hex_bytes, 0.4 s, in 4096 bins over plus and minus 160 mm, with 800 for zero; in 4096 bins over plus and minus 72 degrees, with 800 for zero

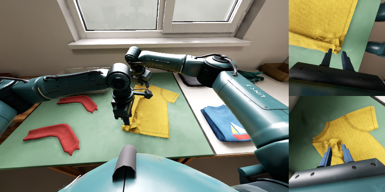R 2 348 473, 22 93 30, 79 0 -61, 32. L -69 355 238, 1 100 0, -11 0 -99, 31. Base. Head -8 43. Camera 436, 0 68 73, 100 0 0

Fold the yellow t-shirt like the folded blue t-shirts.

82C8888728427B873DBBB800800800800800800B8B800800800800800
